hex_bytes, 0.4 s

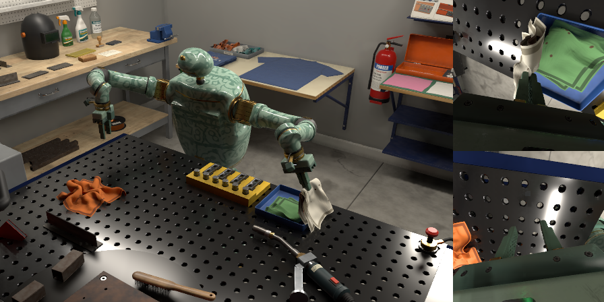R -524 910 1877, 0 100 0, 25 0 97, 44. L 298 903 1440, 38 92 -11, -77 38 52, 3. Base. Camera 1026, 0 47 88, 100 -1 0

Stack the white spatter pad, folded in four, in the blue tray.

80080080080080080099F80A952849800800800FC6800800800
